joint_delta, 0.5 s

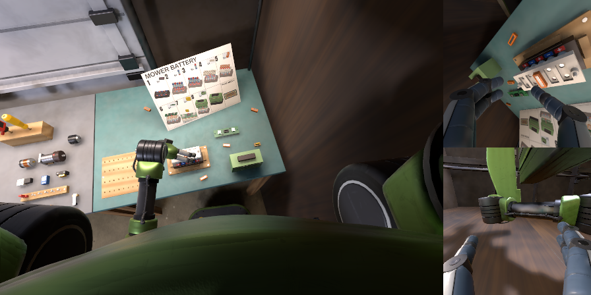R joints 0 -60 99 2 109 0, -1 -227 1275, -13 -2 99, -99 3 -13, 126, tips 0 -75 146, 12 74 147, -12 74 147. L joints -10 -20 121 -6 -75 -107, 384 102 1007, 8 -56 -83, 59 69 -41, 45, tips 0 32 145, 12 -30 147, -12 -30 146. Torso joints 814. Base. Head -7 68. Camera 86 -7 1794, 37 -4 -93, -12 -99 0

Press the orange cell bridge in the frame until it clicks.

Rt500500500i500500500m500500500 L441505514476571117501t500500500i500499500m500500500 E500500
